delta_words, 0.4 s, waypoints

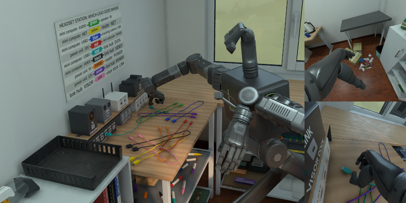R -33 877 2084, -21 94 26, 78 0 63, 12, tips 17 27 107, 17 67 108, 6 43 73, -10 40 65, -22 40 57. L 191 636 1025, -40 91 8, 19 0 98, 96, tips 15 12 123, 21 -106 124, 4 -106 125, -13 -107 122, -28 -104 102. Base. Camera 907, -2 38 92, 100 6 0

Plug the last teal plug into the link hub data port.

R up 28 away 1 ccw 1 open 15t498488501i499512500m500500502r500500500l500500502 L right 1 tipaway 1m500500500 B500500500
